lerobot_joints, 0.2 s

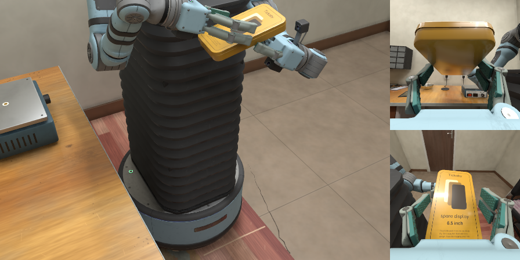R joints 25 11 119 -98 97 -39, 379 -36 258, 12 93 -35, 99 -11 6, 103. L joints 17 -3 72 118 -92 93, 381 -7 223, -4 -86 51, -100 8 4, 91. Torso joints 302. Camera 1048 -496 635, -68 36 -64, 47 88 0
{"right_j1.pos": 25.3, "right_j2.pos": 11.0, "right_j3.pos": 119.0, "right_j4.pos": -98.2, "right_j5.pos": 97.1, "right_j6.pos": -39.1, "right_grip.pos": 85, "left_j1.pos": 17.0, "left_j2.pos": -3.0, "left_j3.pos": 71.6, "left_j4.pos": 117.7, "left_j5.pos": -92.3, "left_j6.pos": 92.8, "left_grip.pos": 76, "t1.pos": 301.7}

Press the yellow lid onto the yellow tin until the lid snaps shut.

{"right_j1.pos": 25.9, "right_j2.pos": 7.6, "right_j3.pos": 119.6, "right_j4.pos": -101.1, "right_j5.pos": 99.0, "right_j6.pos": -38.3, "right_grip.pos": 85, "left_j1.pos": 17.0, "left_j2.pos": -3.1, "left_j3.pos": 71.7, "left_j4.pos": 117.7, "left_j5.pos": -92.2, "left_j6.pos": 92.8, "left_grip.pos": 60, "t1.pos": 301.7}
